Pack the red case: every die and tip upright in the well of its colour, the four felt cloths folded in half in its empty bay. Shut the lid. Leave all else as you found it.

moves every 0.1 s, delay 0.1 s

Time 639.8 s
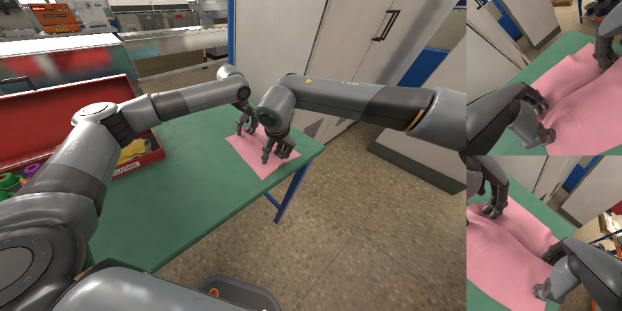C545 R534600343481597488582523553032t517523624i526570625m506571625r487541566e594535285 L514602381481597487418477448032t517478623i526430625m506429625r487460567e429554323 E514546

R502501501502500497500t500511500i499494500 L500501500502500497500t500490500m500511500
R502501501502500497500t500503500i499494500m500494500 L501500501502500497500t500492500i499505500m500505500
R502501501502500497500t500504500m500496500 L501501501502500497500t500497500i500504500m500504500
R502501502502500497500t500503499i500496499m500497499 L501502501502500497500i500501500m500501500
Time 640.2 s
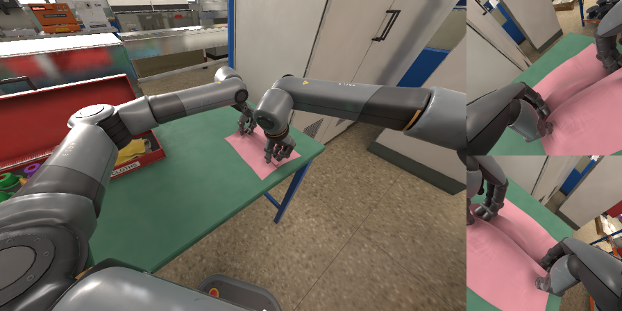C545 R535601344485598490583518553011t517533624i525560625m506560625r487541566e593534286 L515602381485598490417482447010t517466623i525440625m506440625r487460567e427555323 E514546

R502501502503500497500t501511497i500494498m500494498r500500498 L501502501502500497500t501489496i499507498m500508497r500500498
R501501501503500496500t502516494i499492497m500492496r500500497 L501501501502500497500t502477491i499512495m500513494r500500497
R502501501502500496500t501511496i500494498m500494497 L501501500502500496500t502477491i499512495
R502501501502500496500t500505498i500497499m500498499r500500497 L500501500503500496500t502484494i499509497m500506497r500500497
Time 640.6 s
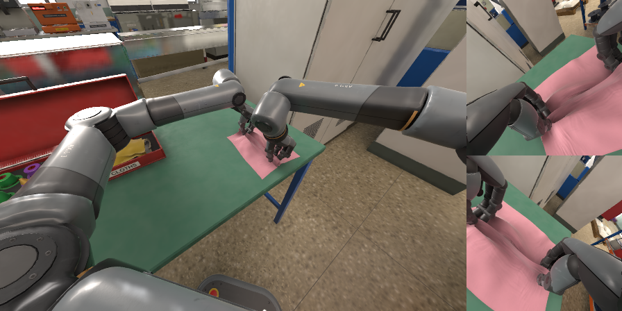C545 R536602345491599494584511554000t517541622i524556624m506554623r487541564e592533286 L515603382490599493416488447000t517461622i524444624m506448622r487460564e425556322 E514546

R501501501502500497500t500503499m500499500r500500497 L500503501502500496500t501488496i499507498m500503499r500500497
R501501500502500497500t500502500i500498500 L501503501502500497500t501491497i499506498m500502500r500500497
Rt500501500m500500501r500500497 Lt500494498i500506498m500501500r500500497
Rt500501500i500499500 Lt500496499i500505499m500500501r500500497
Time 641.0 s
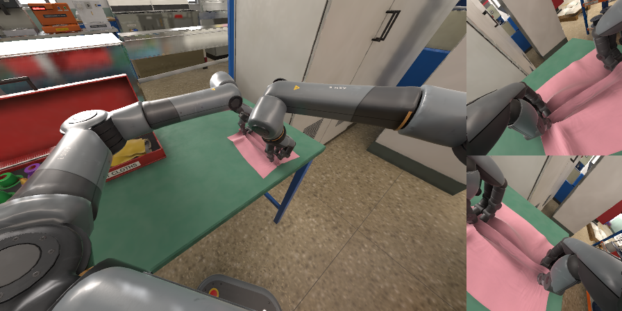C545 R537602345495600497584506554000t517540622i524556624m506554623r487541561e591533287 L516603382494600496416493447000t517461622i524443625m506448622r487460561e423557321 E514546

R500500501t500500501r500501498 Lt500498500i500504499m500499501
R500500501500500500500t500499501r500501500 Lt500499500i500503499r500499499
Rr500500502 L500502500t500499500m500499501r500498500
Ri500499500r500500503 Lt500501500r500499502
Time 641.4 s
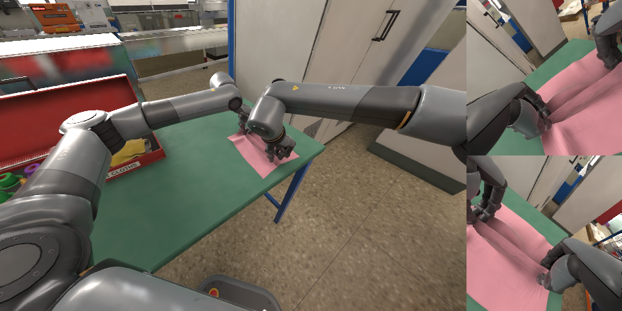C545 R537602345495600497584506554000t517539623i524556624m506554624r487541559e591533287 L516603382495600496416493447000t517462623i524443625m506448623r487459559e423557321 E514546

Lm500499501r500500503
R501501501t500499500r500500502 Lr500501503
Rr500499502 Li500501500m500499500r500501503
R500501500r500499502 Lt500501501
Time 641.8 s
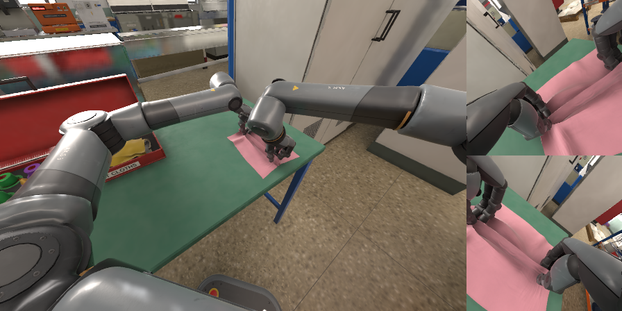C545 R537602345495600497584506554001t517538623i524555624m506554624r487541563e591533287 L516603382495600496416494447001t517462623i524443625m506446624r487459562e423557321 E514546

Rr500500502 Lr500500502
hold
Rr500500501 Lr500500501
R500500500500500499500t501509498i500496499m500497499 L499502500500500499500t500493498i499506498m500504499
R500500500501500498500t502521491i499489496m500491495r500500498 L499502500501500498500t502480492i499513495m500510495r500500499
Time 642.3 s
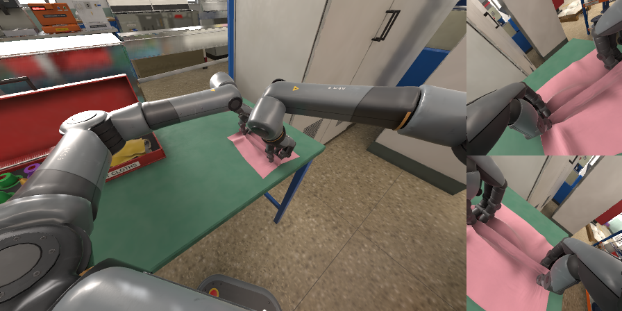C545 R537602345495600497584506554001t517538623i524555624m506554624r487541565e591532287 L516603382495600496416494447001t517462623i524443625m506446624r487460564e422558321 E514546

R499500500502500497500t504532483i499483492m500485491r500500497 L499502500502500497500t504468483i498519491m500516491r500500497
R499500500502500497500t505535480i498481491m500484491 L499503500502500497500t505466481i498520491m500515491
R500501500502500497500t505534481r500500497 L499505500501500497500r500500497
Rr500500497 L500501500501500498500t505475486r500500497
